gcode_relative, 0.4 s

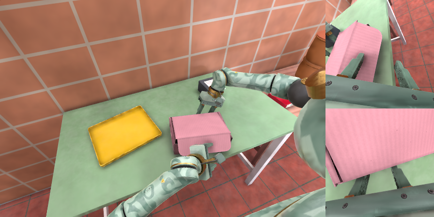R 634 -106 834, -9 38 -92, 15 92 36, 50. L 411 -32 850, 39 -70 -59, -76 11 -64, 70. Base. Camera 137 197 1420, 72 -14 -68, -26 -96 -7

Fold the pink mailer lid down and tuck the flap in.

T2 G91 G1 X2.3 Y-0.6 Z12.0 A0.4 B0.3 C-0.5 S70.3
